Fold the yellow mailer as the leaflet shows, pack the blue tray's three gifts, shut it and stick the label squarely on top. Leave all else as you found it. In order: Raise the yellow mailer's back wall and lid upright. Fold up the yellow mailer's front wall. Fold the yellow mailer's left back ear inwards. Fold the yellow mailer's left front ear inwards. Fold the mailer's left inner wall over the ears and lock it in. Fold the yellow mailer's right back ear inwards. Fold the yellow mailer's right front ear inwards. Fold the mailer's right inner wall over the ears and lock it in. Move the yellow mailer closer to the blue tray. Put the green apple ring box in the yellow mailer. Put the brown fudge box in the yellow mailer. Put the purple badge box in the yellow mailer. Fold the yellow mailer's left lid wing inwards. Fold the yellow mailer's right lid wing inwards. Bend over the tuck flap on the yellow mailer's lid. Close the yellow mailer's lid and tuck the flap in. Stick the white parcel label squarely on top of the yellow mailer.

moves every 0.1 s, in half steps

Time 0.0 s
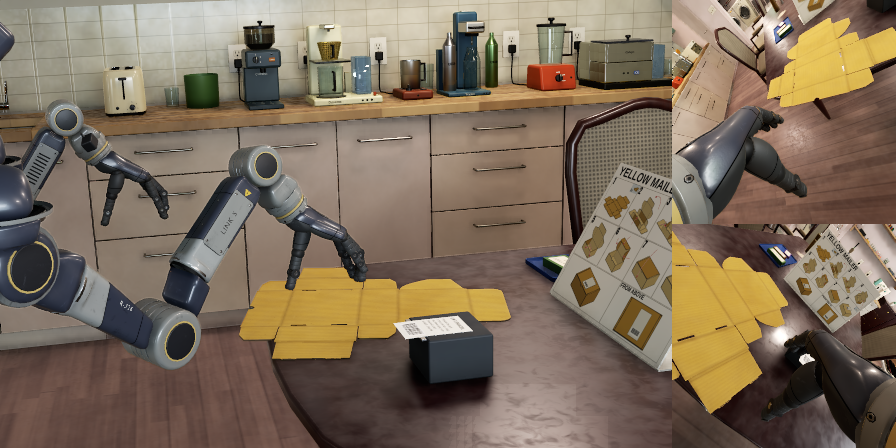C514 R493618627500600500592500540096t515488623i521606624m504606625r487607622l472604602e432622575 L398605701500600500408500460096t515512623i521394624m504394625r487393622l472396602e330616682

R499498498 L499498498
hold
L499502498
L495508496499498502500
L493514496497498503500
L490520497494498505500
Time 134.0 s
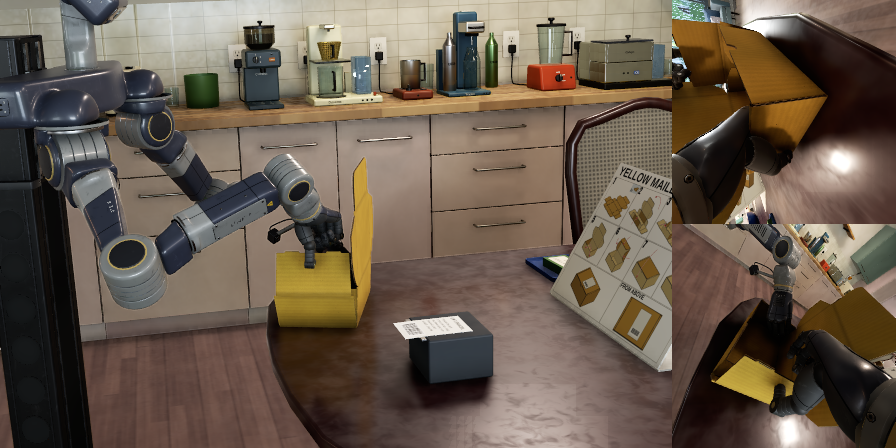C514 R490622671513598513524484596027t516517606i516576607m506543574r491540566l479539560e421603598 L505651722567574504512484598006t513462623i520442624m504442624r488442620l472441609e426621800

R512502589493500496500
R510518580495500496500
R509528563
R505512526
R498488487
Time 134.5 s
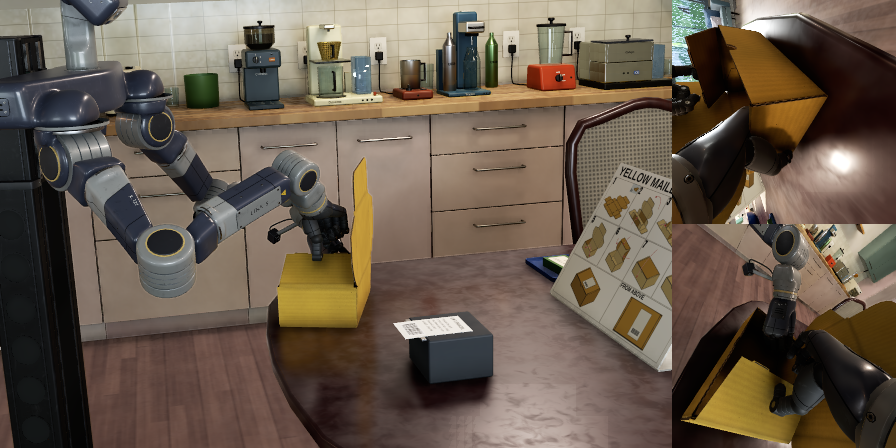C514 R493626688515598509523488596027t516518606i516576607m506544574r491540566l479539560e431602605 L505651722567574504512484598006t513462623i520442624m504442624r488442620l472441609e426621800

R490478441e472490469
R487482409498500499500
R485496396t500499500
R485510396
R485524396502500501500e435518473
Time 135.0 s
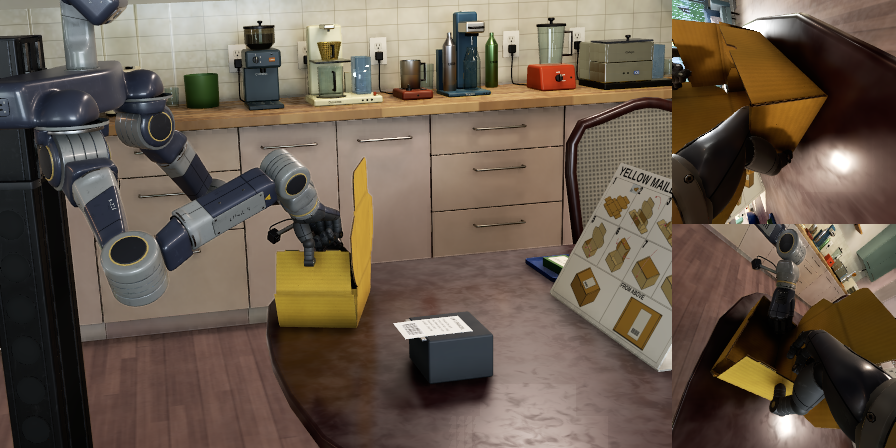C514 R489623666516598508524488596027t516518606i516576607m506543574r491540566l479539560e418603597 L505651722567574504512484598006t513462623i520442624m504442624r488442620l472441609e426621800

R484528397504498501500e438516478
R483508399508496502500e451506482
R483484401512494503500
R480480398514494502500
R478490398516496501500
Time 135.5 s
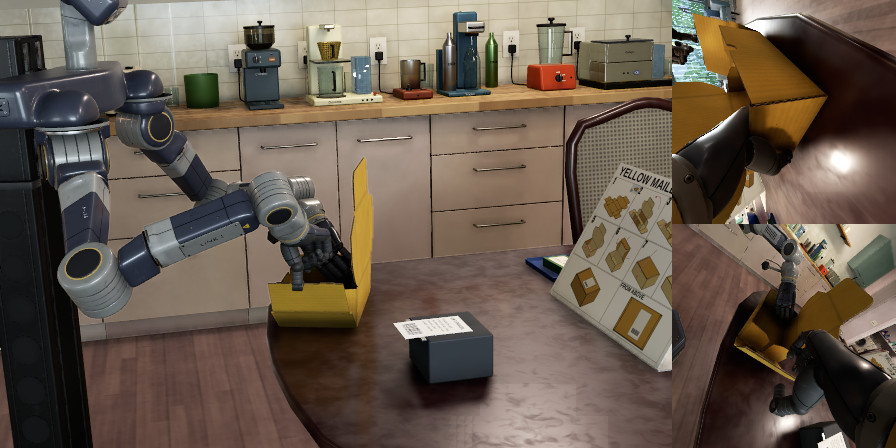C514 R484624638514597518520480596027t516517606i516576607m506544574r491540566l479539560e405605592 L505651722567574504512484598006t513462623i520442624m504442624r488442620l472441609e426622800

R477504406517496499500e471502494
R482516420515498498500e476502495
R489512453
R496504486502500501500
hold
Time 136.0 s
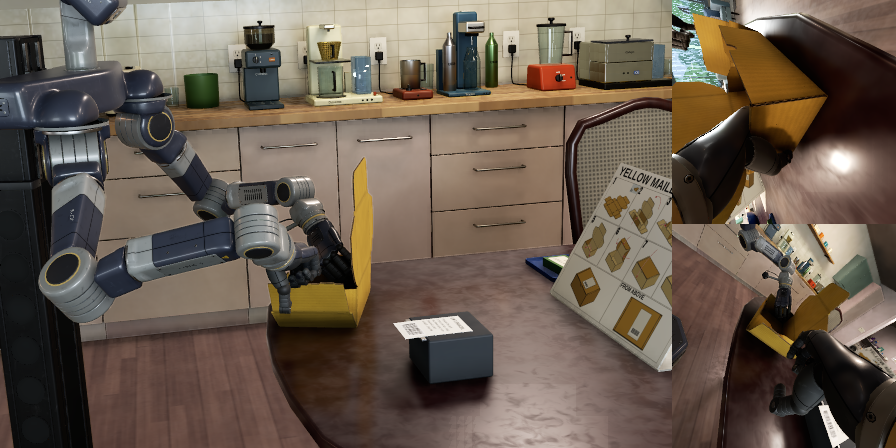C514 R480625621515595529518469593027t516517606i516576607m506543574r491540566l479539560e399606591 L505651722567574504512484598006t513462623i520442624m504442624r488442620l472441609e426621801

hold
Rt500500501i500501502m500500501
Rt501496508i500507510m500501511r499500503l500499501
Rt502487515i501518516m498512532r499502527l501497513
Rt500477515i503523513m498541546r496527551l499509537
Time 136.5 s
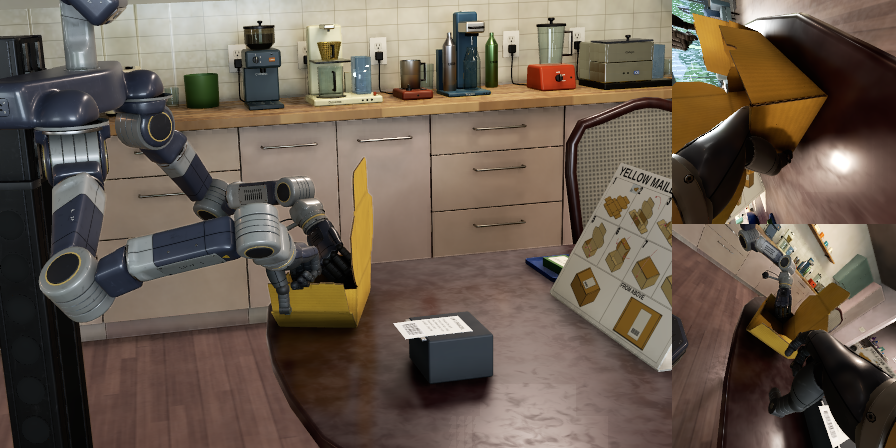C514 R480625622515595528518469593047t518508619i516591622m505549599r490539585l479536569e399606591 L505651722567574504512484598006t513462623i520442624m504442624r488442620l472441609e426621800

Rt498476508i505517506m498554537r497558549l494542546
Rt500484501m500543515r497557526l492562527
Rt499494499i502504499m500525501r501532505l495549504
Rt499498499m500512499r501516498l499524494
Rr501509498l500508496
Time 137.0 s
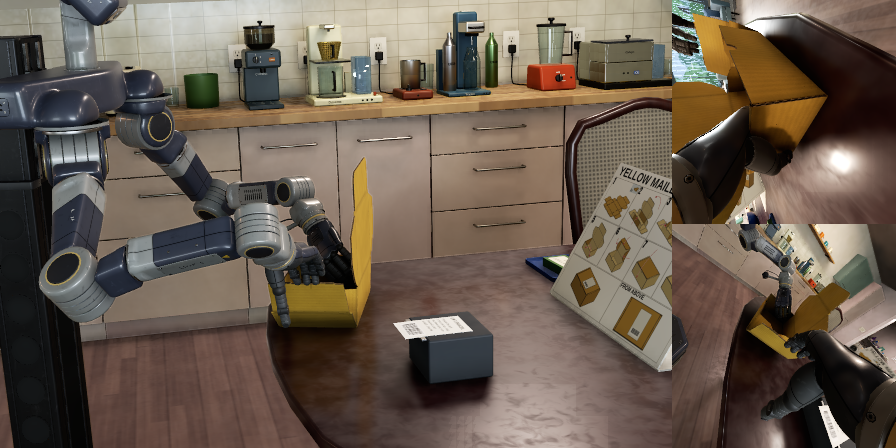C514 R480625622515595528518469593096t516488623i521605624m504605625r487603623l472600604e399606591 L505651722567574504512484598006t513462623i520442624m504442624r488442620l472441609e426621800

Ri500501500l500504498
hold
hold
R506534523516496496500t500510502i500492502m500495501r500496500l500499501 L506518500501504496500t504480492i500509497m500503499l500501500
R510568545531492494500t500517501i500484501m500487500r500488500l500493504 L511518497501506496500t506470485i500515494m500506498r500502500
R511582555535492494500t500515501i500485501r500488500 L513518500t506468483i500516493m501506497
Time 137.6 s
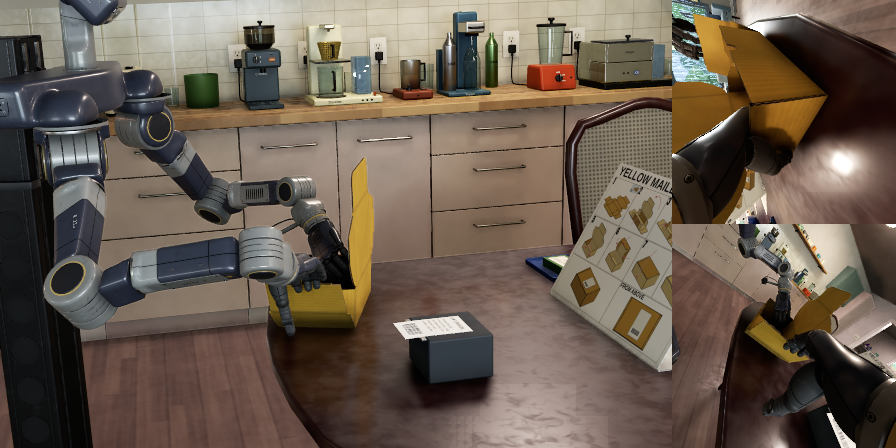C514 R481632627516590539515458590086t515497624i521597626m504600626r488601622l472601604e400612595 L506651722567574502515484598005t514462623i521442624m504443624r488442620l472441609e427621801

R511570555531494492500t500506500i500496500m500489500r500489500l501491504e507546542 Lt506467483i499517493m501507497r500502499l500501500
R511530555522496490500t500502500i500498500m500495500r500495500l501496502e502530528 Lr501503499
R510488557512498489500t500503500i500499500m500501500r500496500l500496502
R509470561505498489500t500508500i500496500m500501500 Lr500502500
R509468561503500488500t500500501i500499500m500498500
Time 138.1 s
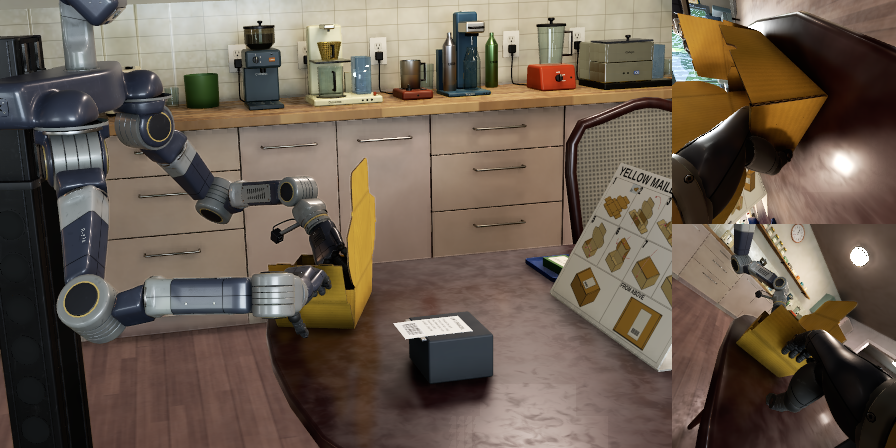C514 R484637643522580556507442581068t515507624i521589626m504592625r488590622l472591609e401621603 L506651721567574502515484598004t514461623i519442624m505443624r488444621l472442609e427620801

R511474562502500486500t500498500m500496500
R511478564500500485500e500512513 Lr500503499
R510482567498500487500e500510513 L505518504501500496500
R509486569496500486500t500499500e502512515
R508498571490502483500m500501500e501514519
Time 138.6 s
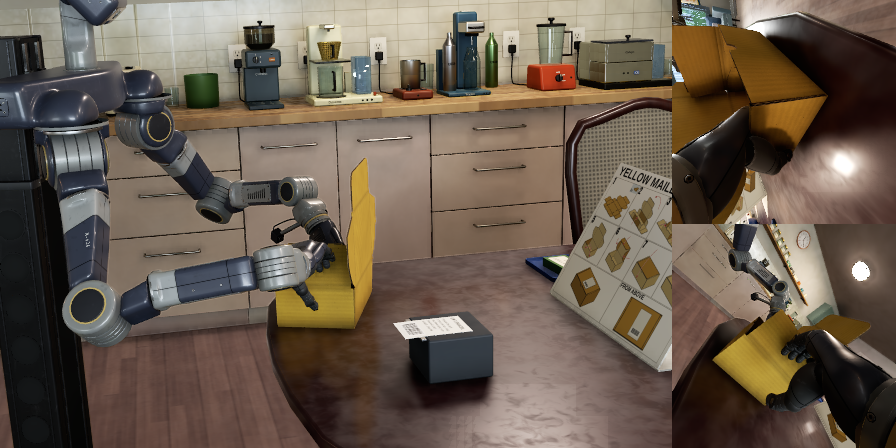C514 R487632658531577555500442582067t515505624i521588626m504588625r488589622l472591609e402624607 L506651721567574502516484597004t514461623i519442624m505443624r487444621l472442609e427620801

R508508571483504480500e497514518
R511518562476506481500i500503500
R511528547473508480500t500501500i500501500r500498500l500498500
R514532525474508476500t500507500i500496500m500498500
R517532507481504474500t501516500i500491500m500496500r500495500l500496500
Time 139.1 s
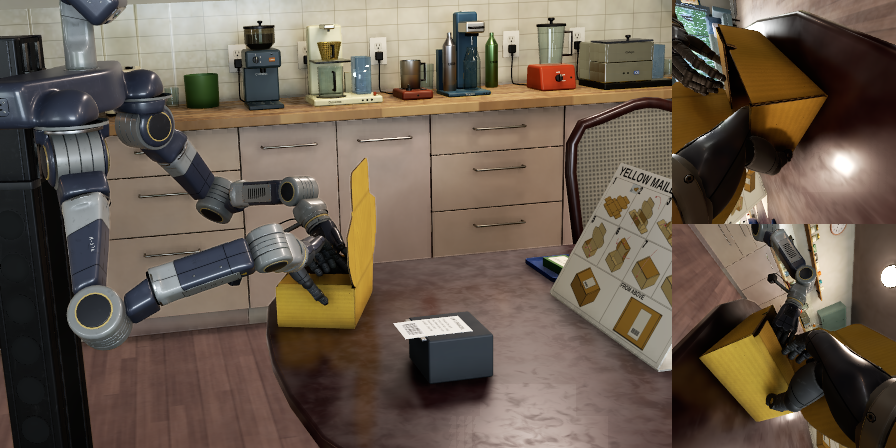C514 R491637674550579536494462592067t515507624i520588625m504588625r488588622l472589609e401627611 L506651721567574502516484597004t513461623i519442624m505443624r487444621l472442609e428620801

R523534494489500472500t501527497i500485499m500492499r500495500l500496500
R527536493497500474500t501524497
R521534498494506484500t502518497i500486499m500493499r500496500l500497500
R515528504489516495500t504512498i500489499m500495500r500493500l500494500e486510511
R510522507484522499500t504510499e488506505
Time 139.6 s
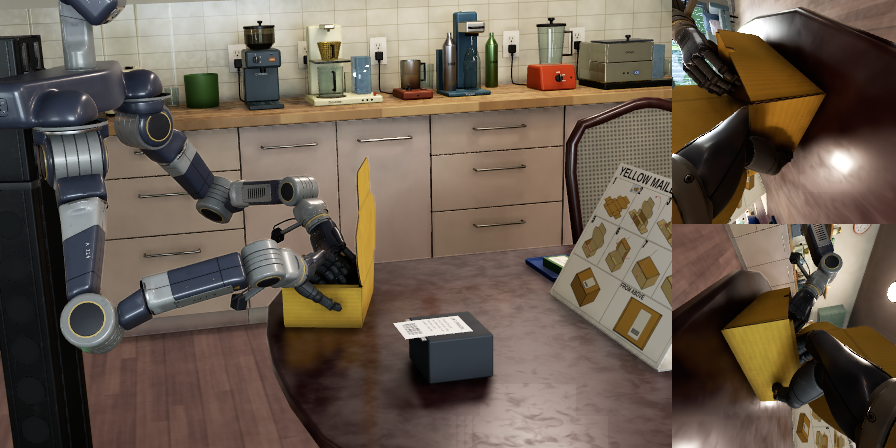C514 R497643671566571524495472596037t513523623i520574625m504578624r488580622l472582609e396631616 L507651722567574503514483597004t514462623i519443624m505444623r487445620l472442609e428620800

R508520509483524501500t504516497i500490498m500493499r500491500l500491500
R506516508485522502500t504518496m500493499r500493500
R505514506487518502500t505519496i500492499m500493500r500494500l500494500
R504514507491512504500t505520495i500493499m500495500r500496500l500496500
R502512507493508504500t505520495i500492499m500495500r500496500l500496500
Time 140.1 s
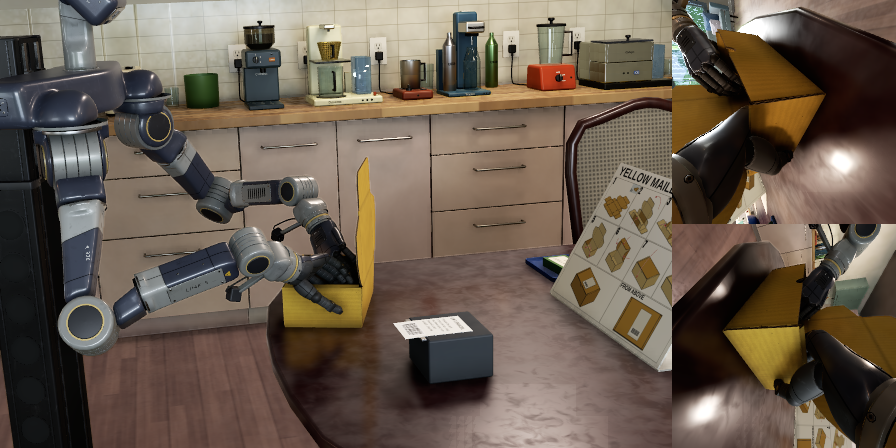C514 R498645670569573501513486598022t513530622i521564623m504568624r488569622l472572609e394633618 L507651722567574504514483597004t514462623i519443624m505444623r487445620l472442609e428620800

R502512507495504503500t506521494i500492499m500495499r500496500l501496500
R500510506495500503500t506521493i500492498m500495499r500496500l501496500
R500510506495498503500t507523492i500492498m500495499r500496500l500496500
R500510506497498503500t507523492i500493498m500495500r500496500l500496500
R500510506497498503500t507523491i499492498m500496499r500497500l500496500
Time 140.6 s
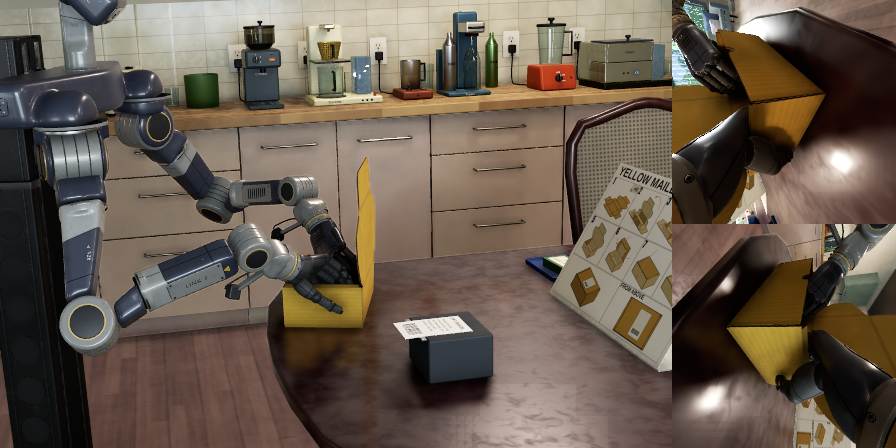C514 R498646668568573495516492598009t513536621i521558623m504561623r488564622l472566609e395633618 L507651722567574504514483597004t514462623i519443624m505444623r487446620l472442609e428620800

R500510506496498505500t507525490i499490497m500496499r500496500l500496500
R500510506496498505500t507525490i499489497m501496499l500497500
R500512506497498503500t508525489i500488496m501495499r500497500l500498500
R501512504495498503500t508526488i500488495
R501512502494500505500i500487495m500495498r500494498
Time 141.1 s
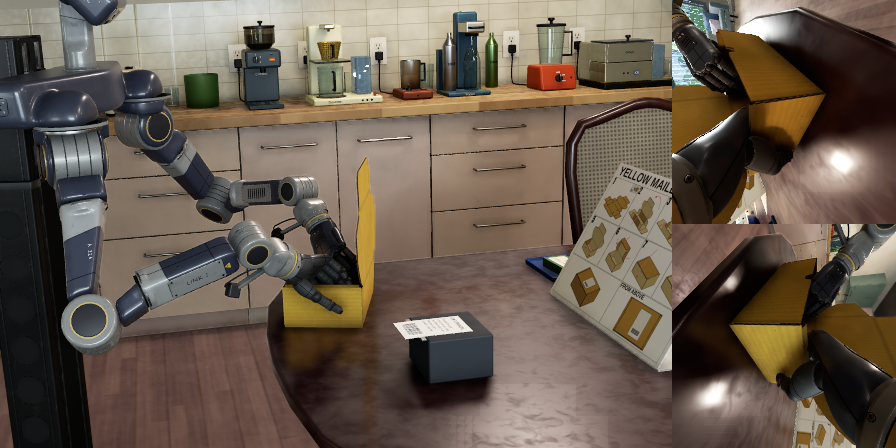C514 R498646668568573492515497599004t513539621i521557624m505558623r488560622l472561609e396632617 L507651722567574504514483598004t514462623i519443624m505444623r487446620l472442609e428620800

R499512502494500505500t509527486i499487494
R500514500m500494497
Ri499486494r501496498
R500512500499500504500t509527487
hold
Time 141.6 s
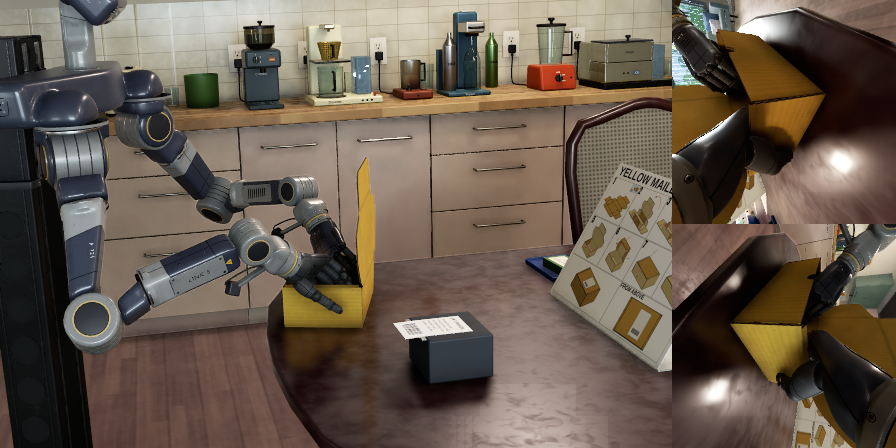C514 R498646668567573490515500599003t514539621i520557624m504558623r488559622l472561609e397631617 L507651722567574504514483598004t514462623i519443624m505444623r487445620l472442609e428620800

Rr500495498
R500516500t509524489i500487495
R504524501497498503500t509520492i500490496m500495498
R508534500494498505500t509517493i499491497m500496498r501496498
R513544500494498507500t504516493i499493497m500499500r501497499
R515546500492498506500t503516494i500494498r500498500
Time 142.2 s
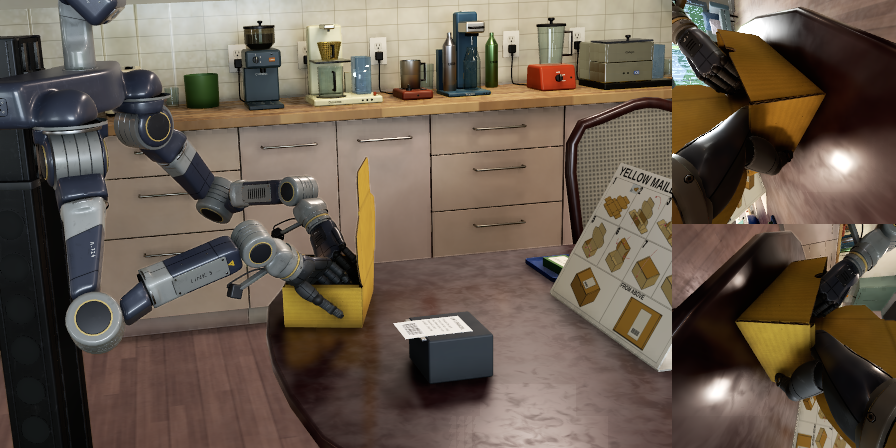C514 R499648668567573489514502599004t515538622i520557623m504558622r488557621l472561609e398631616 L507651722567574504514483598004t514462623i519443624m505444623r487445620l472442609e428620800

R513544500493498504500t502515494i500495498r500499500
R513548500493498504500t503514495m500501500
R513548500491500504500i500496499
R513550500491500502500t504514495
hold
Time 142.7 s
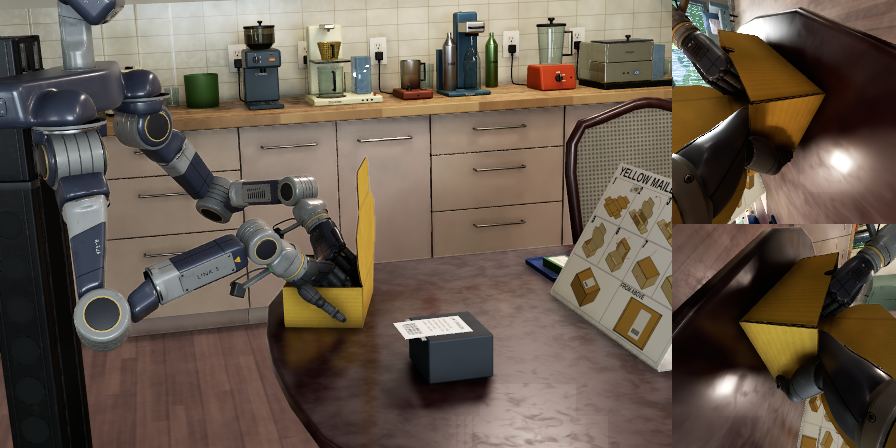C514 R499651668564575483515509598006t512536622i521556623m504559623r488556621l472561609e401630616 L506651722567574504514483598004t514462623i519443624m505444624r487445620l472442609e428620800

R509542496497496497500
R509542496
Rt505514495i500497499
R509536498 L502516499
R506514500497496497500 L502500501497502497500
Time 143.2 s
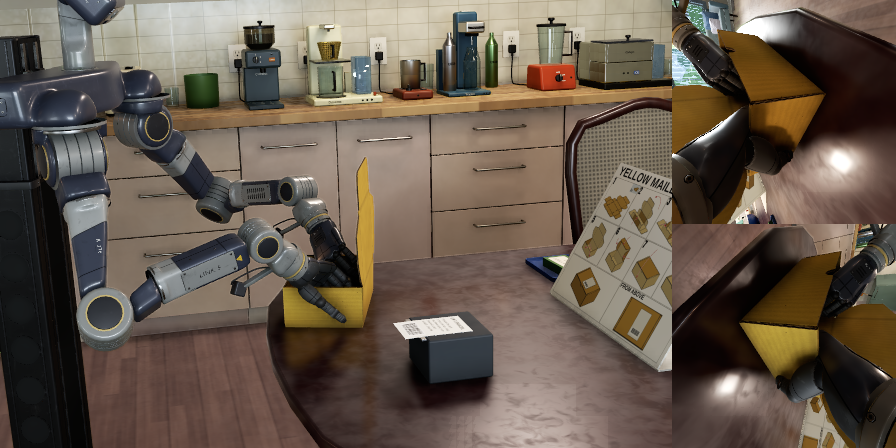C514 R499651668564575483515510598007t512536622i521556623m504559623r488556621l472561609e402630616 L506651722567574504513482598004t514462623i519443624m505444624r487446620l472442609e428620800

R502488501493494496500 L500484500493500496500
R494470505495492494500t504515495i500495498m500498500l500498500 L489468503493496496500
R483460510499490496500t502514496 L471460506495492496500
R481470509i499493498 L472474504
Rt502515495l500499500 L485490500
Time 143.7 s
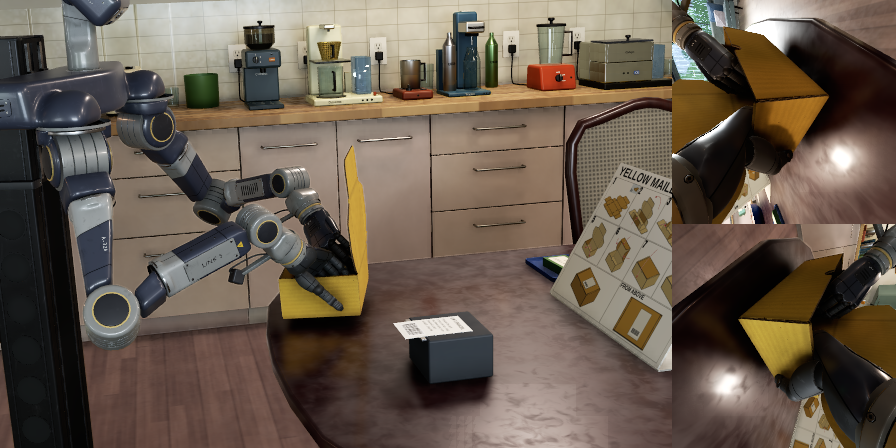C514 R498644669566574483509514599006t514537623i521558624m504557623r488556621l472559609e404628613 L503644724568573505509485599004t514462623i519443624m505443624r487445620l472442609e425622801

Ri500492498m500499500l500499500
Rm500498500
R498502501500500500500t502516495l500499500
Ri499492497
R497500503 L496500499498500501500
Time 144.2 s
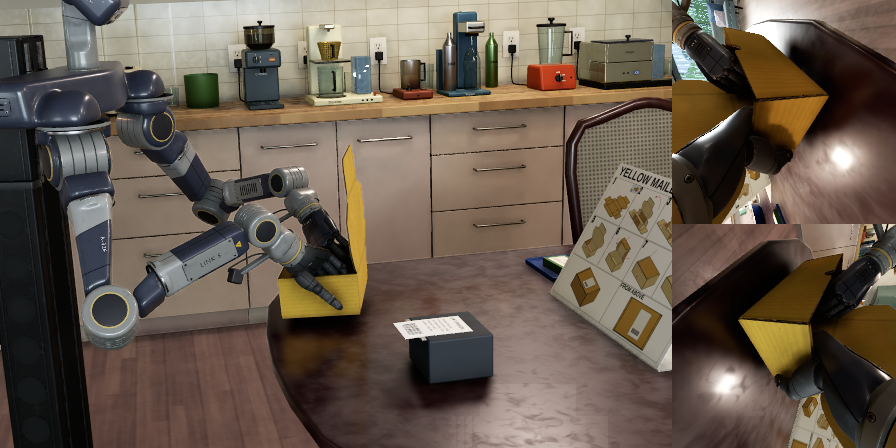C514 R498644669566573483509514599005t514537623i521557624m504557624r488556621l472557609e404628613 L503644724568573505509485599004t514462623i519443624m505443624r487445620l472442609e424622801

Rt501516494i499491497
hold
B502504496
B506512489
Rt501516494 B510521481
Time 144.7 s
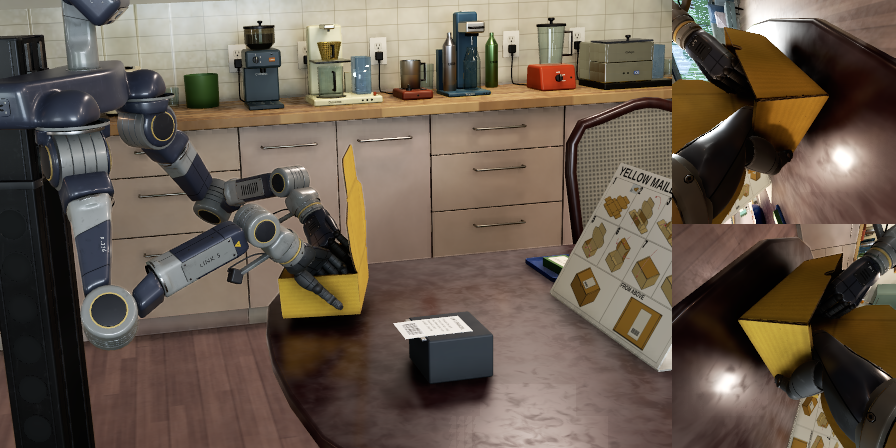C514 R498644669566573483510514599005t514537623i521557625m504557624r488556621l472557609e404628615 L504644723568573504509485599004t514462623i519443624m505443624r487445620l472442609e427622803

B514528474
B518535467
R499500504 B522542461
Re502494492 B525548455
B528552450
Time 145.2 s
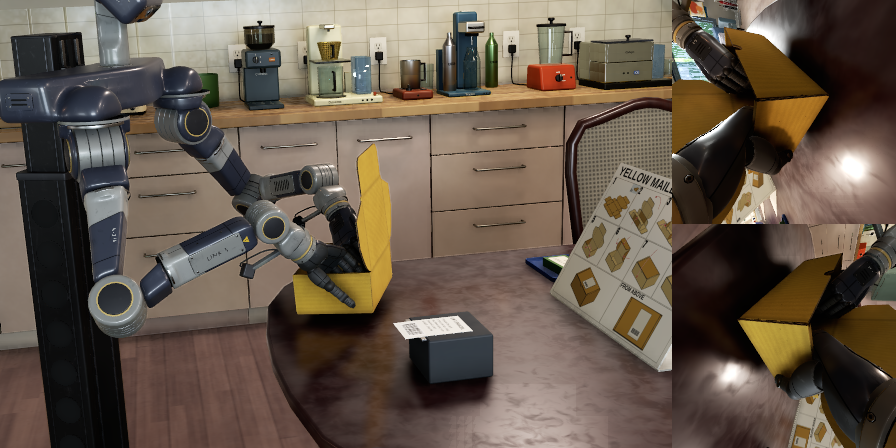C514 R505644671563573474524514596005t514537623i521557625m504557624r488556621l472557609e405627630 L519644724568573495523486596004t514462623i519443624m505443624r487445620l472442609e452622813

B530555447
B532558445
B532560443
L496500499 B533560442
B532559443
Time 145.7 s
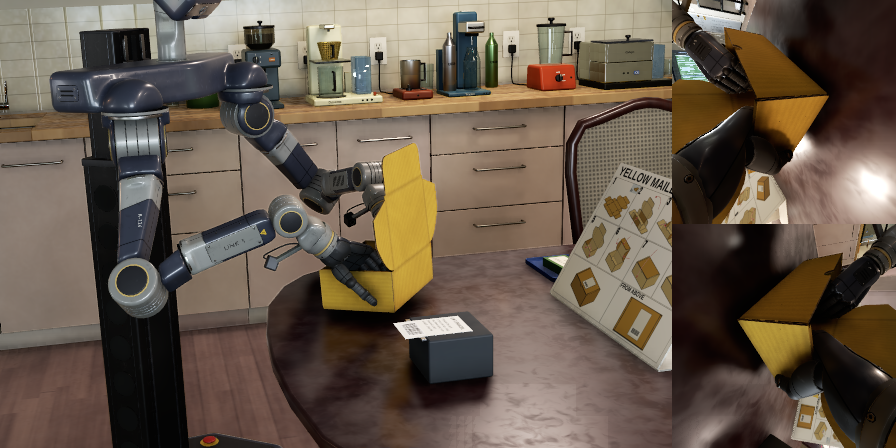C514 R517644673556573461544514589005t514537623i521557625m504557624r488556621l472557609e409627653 L541645722565573480543486589004t514462623i519443624m505443624r487445620l472442609e494622822

B531558445
Rt500516494m500499500 B530555448
B528551451
B525546456
B521541461
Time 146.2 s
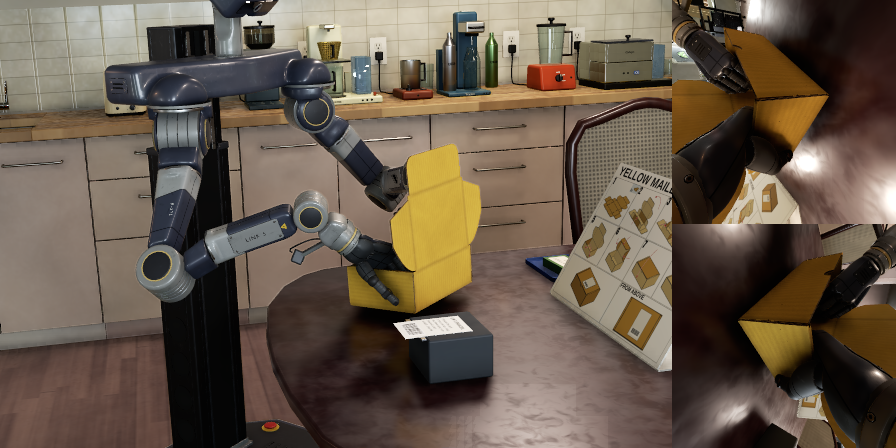C514 R527644672547573451560514579005t513537623i521557625m504557624r488556621l472557609e417627673 L561645715560573468559486579004t514462623i519443624m505443624r487445620l472442609e534622823

B517534468
B513527475
B509519482
B505511490
hold
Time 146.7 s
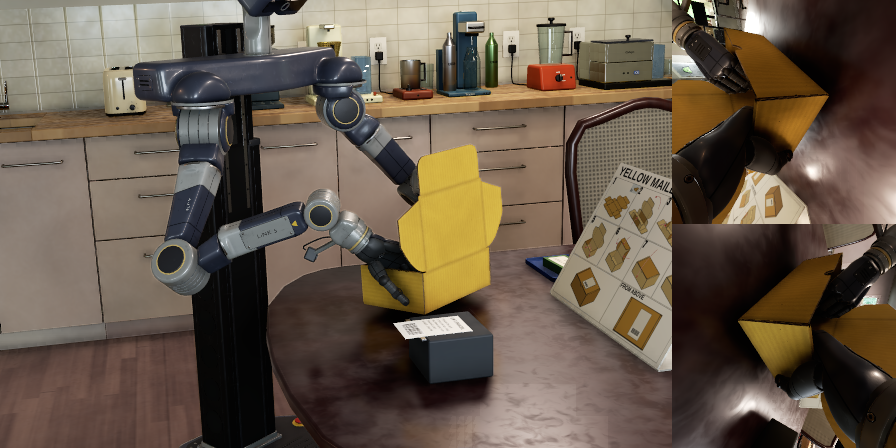C514 R532644671543573447567514573005t513537623i521557625m504557624r488556621l472557609e422627682 L569645711557573463566486574004t514462623i519443624m505443624r487445620l472442609e551622821

hold
hold
hold
hold
hold
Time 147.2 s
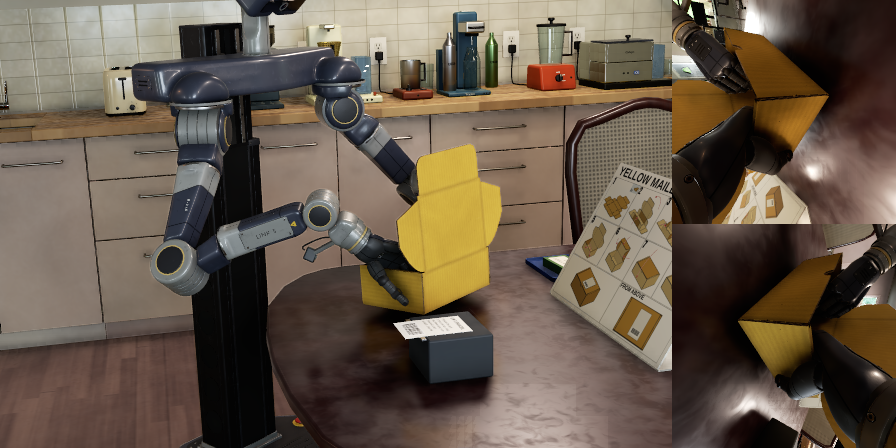C514 R531644671543573447567514573005t513537623i521557625m504557624r488556621l472557609e422627682 L568645711557573463566486574004t514462623i519443624m505443624r487445620l472442609e551622821

hold
hold
R497524510502498501500t499516494 L491520508
R496544515 L488538513
R496542513502498501500 L489538509
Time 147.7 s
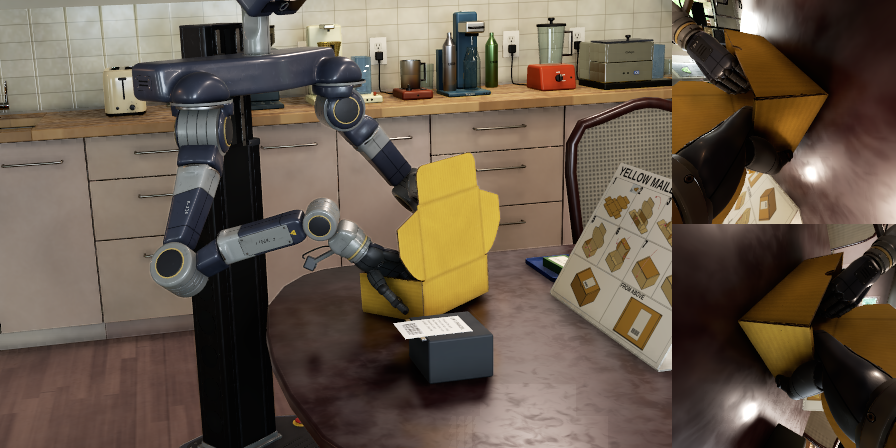C514 R531650672544573447566514574005t512537623i521557625m504557624r488556621l472557609e421629685 L567650713557573463565486574004t514462623i519443624m505443624r487445620l472442609e548624823

R497530510 L493528504
R498524508 L494522500501502502500
Rt505517494i500493497m500498499
R501520504 L498516499497504497500
hold
hold
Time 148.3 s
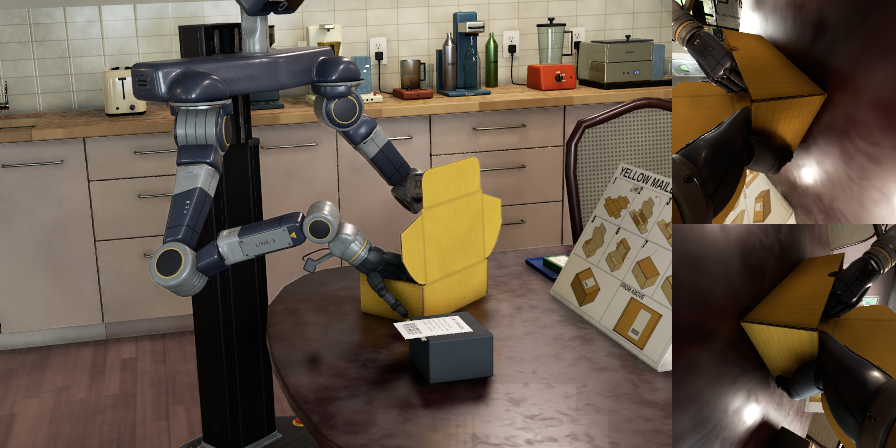C514 R531651672543574448566513574005t512536623i521556624m504556624r488556621l472557609e421629685 L567651713556575465565486574004t514462623i519443624m505444624r487445620l472442609e548624822

L498496499t504474488i501512495m500504498
L498480499t501491497i500504499m500502500r500501500
L498478499t500501500i499500500m500499500r500499500l500499500
Lt499502500i499498500m500498500r500498500l500497500
L499494502t498502499i500496500m500496500r500496500l500496500
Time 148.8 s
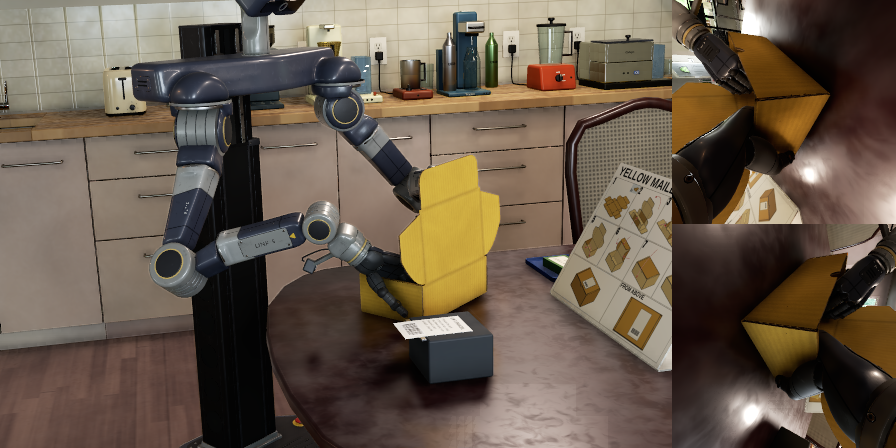C514 R531651672543574449566513574005t512536623i521556624m504556624r488556621l472557609e421630685 L567648713556574464566486574008t515466624i519442624m505443624r487444620l472441609e549623822

L499490504t499502499i500496500m500495500r500495500l500495500
L488458513t500513500i500487501m500487501r500487501l500488500
L476422526t500515500i501489501r500486501l501489500
L462410539t501510501l500490500
L454420543t501503500i502497500m500497500
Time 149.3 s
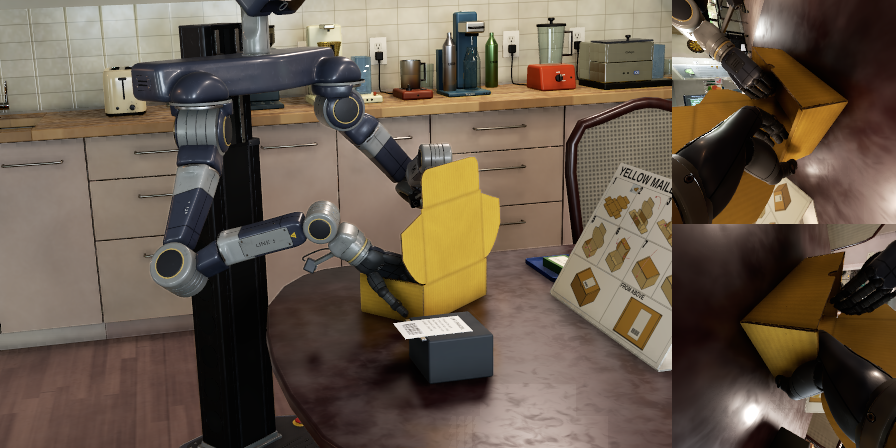C514 R531651673543574448566513574005t512536623i521556624m504556624r488556621l472557609e421630685 L562633718556574463566487574036t514480624i520429625m505429625r487429621l472427609e551620825

L466448530i501499500l500498500
L483476514t500499500
hold
hold
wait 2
L499500502
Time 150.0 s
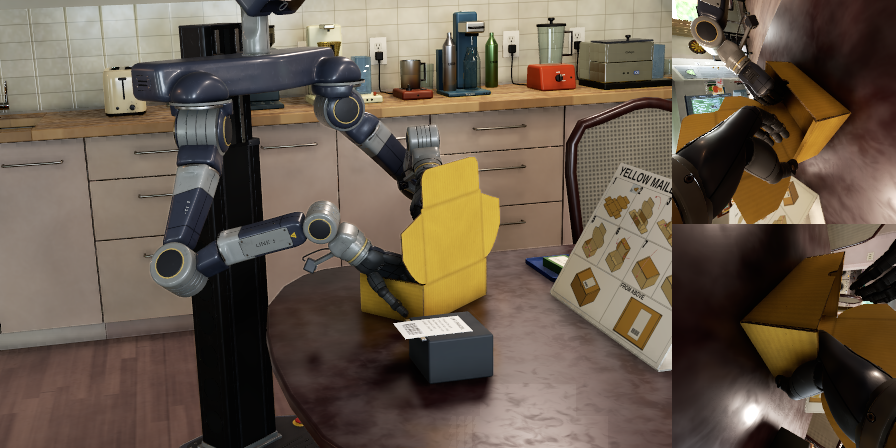C514 R531651673543574449566513574005t512536623i521556624m504556624r488556621l472557609e421630685 L557626722556574463566486574037t515479624i521428625m505428625r487427621l472425609e552619826

L499500504
hold
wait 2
Lt500501501i500498501m499499501
Lt500508502i501490502m500494502r500505498l500501500
Lt500519501i502478501m500484502r501519487l503515496
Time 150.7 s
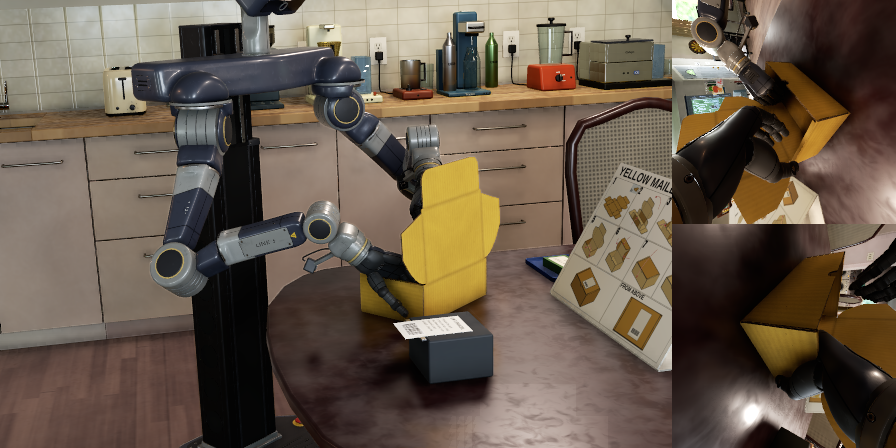C514 R531651673543574449566513574005t512536623i521556624m504556624r488556621l472557609e421630685 L557626723556574463566486574048t515484626i521421627m504424626r487431620l473426609e552619826

Lt500527499i502476499m502474500r502530467l506532480
Lt500524497i502479497m502474498r502525454l506532463
Lm502483498r502510463l504517459
Li501494498r501501480l501504475
hold
